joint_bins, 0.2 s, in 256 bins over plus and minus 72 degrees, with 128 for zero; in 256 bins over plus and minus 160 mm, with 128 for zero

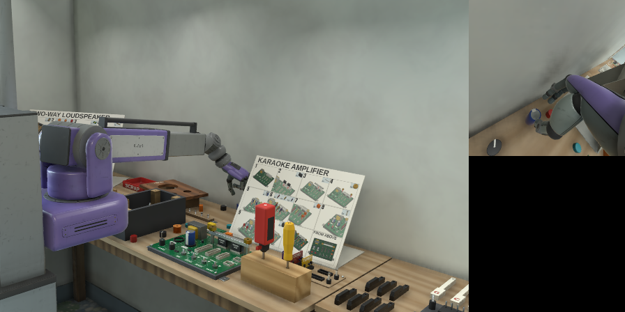R joints -16 82 222 -37 -67 90, 817 122 93, 15 8 -98, 50 -87 0, 42, tips 15 19 122, 24 76 123, 6 76 123, -8 31 79, -18 32 71. Torso joints 690. Base. Camera -627 -1189 646, 72 67 -21, 69 -73 3

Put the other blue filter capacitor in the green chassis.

128 128 129 128 128 128 116 128 128 128 128 128 128 128 128 128 128 128 128 128 128 128 128 128 128 128
